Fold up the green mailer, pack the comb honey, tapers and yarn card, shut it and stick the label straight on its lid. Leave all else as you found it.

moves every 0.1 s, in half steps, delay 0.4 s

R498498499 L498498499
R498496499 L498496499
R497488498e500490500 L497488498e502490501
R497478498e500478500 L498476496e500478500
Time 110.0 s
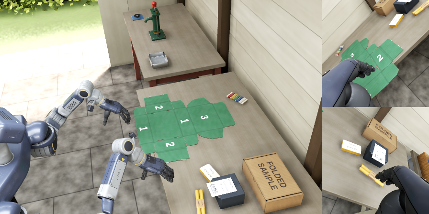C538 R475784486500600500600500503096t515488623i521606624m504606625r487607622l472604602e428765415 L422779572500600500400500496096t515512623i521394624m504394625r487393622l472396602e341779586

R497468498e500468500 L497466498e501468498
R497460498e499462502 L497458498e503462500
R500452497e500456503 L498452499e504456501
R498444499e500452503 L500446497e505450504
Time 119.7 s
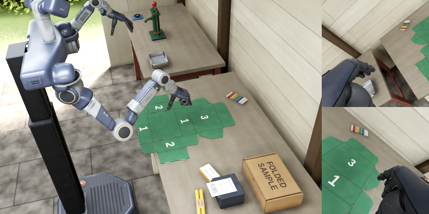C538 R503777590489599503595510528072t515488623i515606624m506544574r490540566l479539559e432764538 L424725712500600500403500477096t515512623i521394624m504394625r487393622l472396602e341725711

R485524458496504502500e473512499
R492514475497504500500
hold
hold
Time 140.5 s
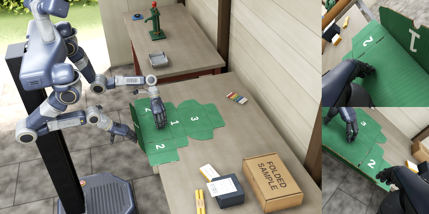C538 R429801561499600501598500521096t515488623i521605624m504606625r488606622l472604602e330750529 L468825623502600499478501598096t515512623i521396625m504393625r487393622l472396602e390773650

R507562501t499503500i500498500m500495500r500495500l500494503
R527528504m500495500r500496500l500497501
R548496508501500496500t500506500m500501500l500497501
R555488511502500488500t501511500i500496500m499500500 Lm503510503
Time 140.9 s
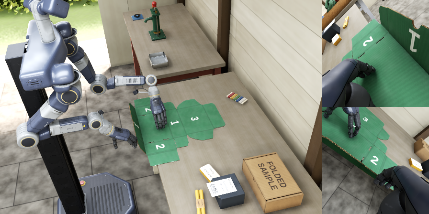C538 R430810560499600501598501521072t516504625i521589626m504594625r488594622l472596607e332751526 L468825622502600499478501598096t515512623i521396625m504394625r487393622l472396602e390773650

R554494515503500480500t501518499i500492500m500498500
R548496526506500474500t500496500i500501500m500499500
R540498537506500474500
R527498542504502475500
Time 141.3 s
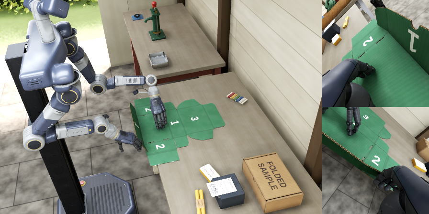C538 R437815561502600501598498522065t515508625i521588626m504589625r488589622l472591608e337757527 L468825622502600499478501598096t515512623i521396625m504394625r487393622l472396602e390773650

R515498545506500477500i501504499
R502500545505500478500 Lm502509502
R496502543504500483500
R493502541i501502500
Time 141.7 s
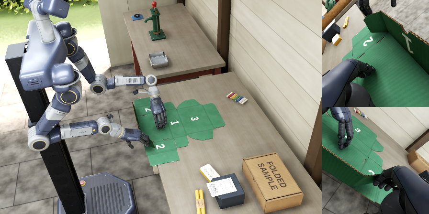C538 R448815568522598505595478520064t515507625i520586626m504588625r488589622l472590609e340761532 L469825622502600499478501598096t515512623i521396625m504394626r487393622l472396602e390773650

R497502533t500503500i501497500m500497500r500497500l500497500
R505502522499498504500t500504500i500495501m500498500
R514502511498500509500t500513499i500491500m500496499r500494500l500495500
R516500505497500513500t501525497i500486499m500493499
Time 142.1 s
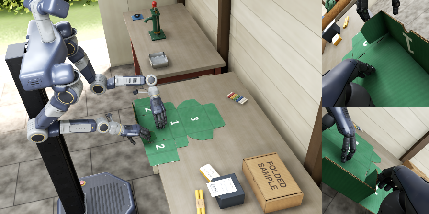C538 R449815577533594507592466519066t515506625i521588625m504588625r488589622l472590609e337758541 L469825623502600499478501598096t515512623i521396625m504394625r487393622l472396602e390773650

R513498506497500516500t501525496i500485498m500491499r500495500l500495500 Lm502510502
R508498509498498512500t500495500i500500501m500496500
R507496511498498506500t500491501i500502501m500497501r500495500l500495500
R503498512499500504500t501498501i500501501m500501501r500492500l500493500
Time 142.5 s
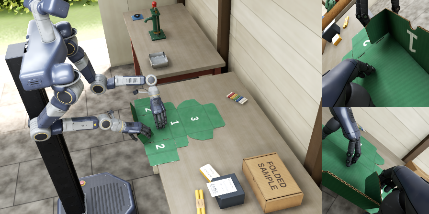C538 R451815581528596506594472520046t515520624i521579625m504583625r488583622l472585609e341761544 L469825623502600499478501598096t515512623i521396625m504393625r487393622l472396602e390773650

R499500514499500504500t501510499i500494499m500499500
R496500515499500504500t501520496i500490498m500497499
R495500516499500504500t503527493i500486497m500494499
R495500516499500504500t504527491i500486497m500494499
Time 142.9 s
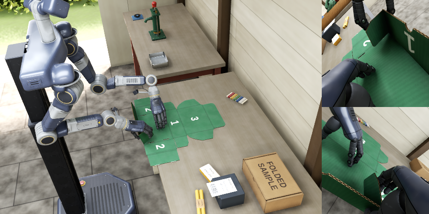C538 R452815583522598505595478521044t515518624i521576626m504578625r488578622l472580609e344764543 L469825622502600499478501598096t515512623i521396625m504394625r487393622l472396602e390773650

R496498515499500504500t504521492i500489497m500496499
R496498512t502510496
R496498512500500503500t501510497i500489497m500494499r500493500l500493500
R493500512501500506500
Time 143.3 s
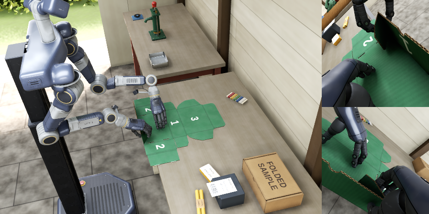C538 R451815586518598504596482521019t515535622i521566624m504573624r488573622l472575609e346765544 L468825622502600499478501598096t515512623i521396625m504394625r487393622l472396602e390773650

R493500512t502513495i500487496m500494499 Lm502508502
R494500511499498504500 Lm502507502
R494502511499498504500t503515494i499485495m500496500r500497500l501496500 Lm502505502
Rt503514495r500496500
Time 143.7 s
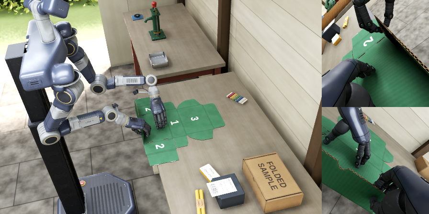C538 R450815588514599503597485521005t515543620i521561623m504567623r488568622l472570609e347766545 L468825623502600499479501598096t515512623i521396625m504396625r487393622l472396602e390773650

Rt503513495l500496500 Lm501503503
Rm500498500r500497500l500497500 Lm501502503
Rt503515494i501483494 Lm501501503
R498504506m500498500r500498500 Lm501500502
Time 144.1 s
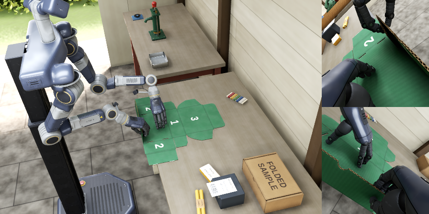C538 R449815589512599503597487521003t515544620i520561624m504562623r488565622l473566609e348767545 L468825623502600500479501598096t515512623i521396625m505398625r487393622l472396602e390773650

R499504507t503516494m500497500l500499500
Rt502514494i499484494m500498499r500499500l500499500 Lm501499501
Rt501507498i499493498m500500499 Lm501498501
Rt500500499i500501500m500501500r500501500l500501500
Rt500498500i500502500m500502500r500503500l500503500 Lm501497501
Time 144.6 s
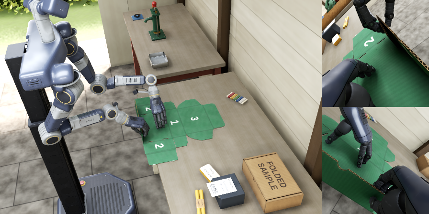C538 R449815589513599503597487521002t515543621i521560624m504560623r488560622l473562609e348767545 L468824623502600499479501598096t515512623i521396625m505397626r487393622l472396602e390773650

Rt501497500i500503500m500504501r500504500l500504500 Lm500497501
Rt501497500i500504500m500505500r500505500l500505500 Lm500497501
Rt501488501i500508500m500508501r500509500l500509500 Lm500497501
Rt501485502i500509500r500508500 Lm500497501
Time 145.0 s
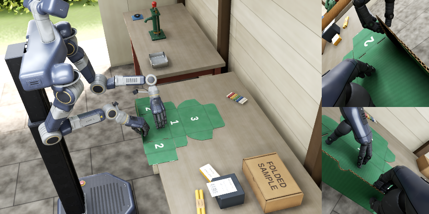C538 R449815589512599503597487521005t514541621i521562625m504561623r488560622l472562609e348767545 L468824623502600499479501598096t515512623i521396625m505396626r487393622l472396602e390773650

Rt501484502i500508500m500504501l500505500 Lm500496500
Rt501487501i500505500m500502501
Rt501491500i500504500m500503501r500502500l500503500
R495484496t500491500i500509500m500511501r500510500l500510500 Lm500495501
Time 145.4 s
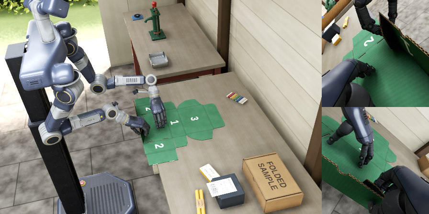C538 R449815590512599503597488521022t514532623i521569625m504568624r488569622l472570609e348767545 L468824623502600499479501598096t515512623i521396625m504395626r487393622l472396602e390773651

R491460495t500492500i500510500m500513500r500512500l501510500
R485448496m500510500r500510500l501507500
R487446494
R504446485500494503500l500503500 Lm500494501
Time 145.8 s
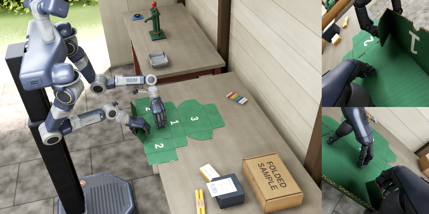C538 R449815590512599503597488521044t516516624i521577625m504572625r488573622l472575609e348767545 L468825623502600499479501598096t515512623i521396625m504395625r487393622l472396602e390773651

R527448473499484504500i500499500
R549462458498476503500i500498500
R562482445498472503500 Lm500494500
R567494441498470506500
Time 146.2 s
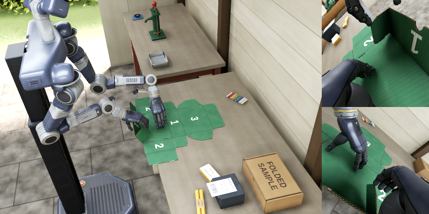C538 R446804589512599503597488522061t515509624i521586625m504584625r488585622l473584609e346766545 L468825623502600499479501598096t515512623i521396625m504395625r487393622l472396602e390773651

R570498441498468506500 Lm500493500
R570500441499468504500
R567500441499470504500
R547498458500478503500
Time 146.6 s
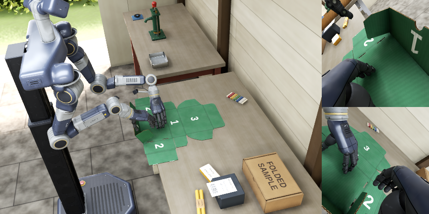C538 R457797580509600503592491539060t515509624i521584625m504584625r488585622l473587609e358772542 L468824623502600499479501598096t515512623i521396625m504395626r487393622l472396602e390773651

R519498482 Lm499492499
hold
hold
hold
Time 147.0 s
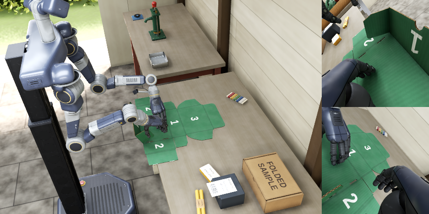C538 R472797567504600504580495560060t515509624i521584625m504584625r488585622l473587609e381778540 L468824623502600499479501598096t515512623i521396625m505395626r487393622l472396602e390773651

Lm499492500
hold
R500504497
Lm499491500
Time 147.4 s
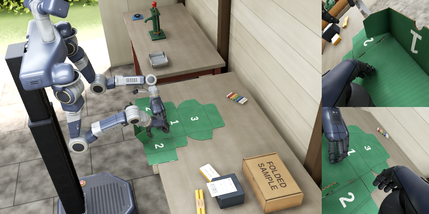C538 R472797567504600504580495560060t515509624i521584625m504584625r488585622l473587609e382778540 L468825624502600499479501598096t515512623i521396625m504394625r487393622l472396602e390773651

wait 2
Ri500501500
Rt499497501i499505501m500493498r500497499
Rt499490501i497512501m500474486r500479493l501489501
Rt500484500i496514500m501465468r501462475l505464492
Rt501484498i496513498m502470457r502463457l507453468 Lm499491500
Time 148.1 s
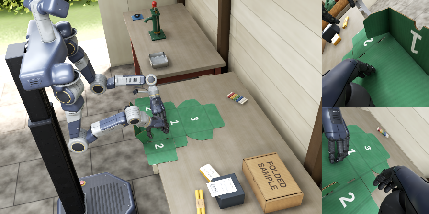C538 R472797567504600504580495560060t515509624i521584625m504584625r488585622l473587609e382778540 L468825623502600499479501598096t515512623i521396625m504394625r487393622l472396602e390773651

Rt501489498i497509498m502486466r502478458l504468454
Rl501491463
Rl499501482
Rm500500498l500501495
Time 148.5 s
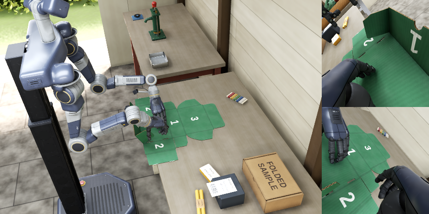C538 R472797567504600504580495560064t515495625i517598626m505552601r488553604l476560606e382778540 L468825623502600499479501598096t515512623i521396625m504394625r487393622l472396602e390773651

R504500501500498500500t500510501i500495501r500501495l501500497 Lm500493499
R517504504500490500500t500512501i500489501r500501496
R529506505501484498500t500513500i500487501l500500499
R533508506501482498500t500510496i500487493 Lm500495500
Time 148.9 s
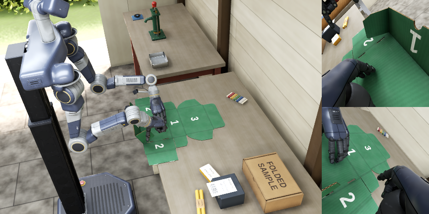C538 R472797567504600504580495560072t515488623i515605624m506544575r490539570l478539561e382778540 L468825623502600499479501598096t515512623i521396625m504392625r487393622l472396602e390773651

R533508506503480500500t500512490i500487487 Lm500496500
R533506506503480500500t501512484i501488484
R533506506502482497500t500507489i500497492 Lm499497501
R532506508502482497500t500504492i501497495
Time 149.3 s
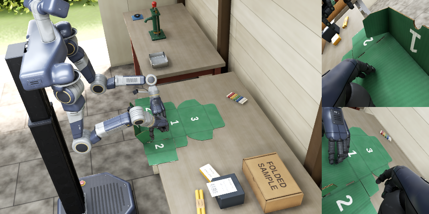C538 R477798568504600504574494567051t515501624i515592625m506544575r490540567l479539559e386778539 L468825623502600499479501598096t515512623i521396625m504391625r487393622l472396602e390773651

R533508506503480500500t499502499i500498500m500500499r500500499 Lm499498501
R533508506503480500500t500500499i500500499m500500499
R532510508501482498500t500502499i500498499 Lm500498501
R532512508502482497500t501507499i501494498m500500498r500500498l501500498 Lm500498501
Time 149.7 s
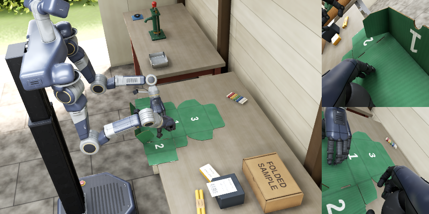C538 R484800570504600507564492577032t516515609i516579610m506544575r490540567l478539560e396778537 L468825623502600499479501598096t515512623i521396625m504391625r487393622l472396602e390773650

R531514507502482497500t500500499i500501499m500499500r500500499l501500500 Lm500499501
R529516505501482498500t500499500i500502500m500500501r500500501l500500501
R528520507501482498500l500500501
R526522506503482500500t500499500 Lm500500502
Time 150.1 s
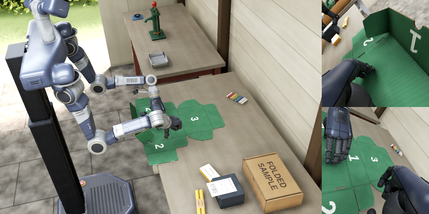C538 R492802572504600509550490586026t516518607i516575608m506544573r490540565l479539559e408775534 L468825623502600499479501598096t515512623i521396625m504392625r487393622l472396602e390773650

R522524505503480500500
R519528505502480497500
R516530503502482497500
R512532502501482498500 Lm500500501
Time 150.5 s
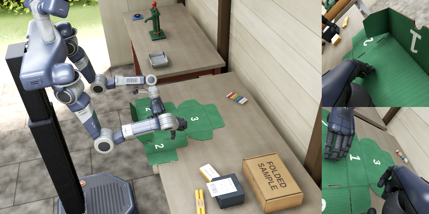C538 R498806574503599511538489592028t516517607i516577608m506544574r490540566l479539560e416772533 L468825623502600499479501598096t515512623i521396625m504392625r487393622l472396602e390773650

R509534502501482498500
R507534501503482500500 Lm500501501
R504536501503484500500
R501544498501490498500
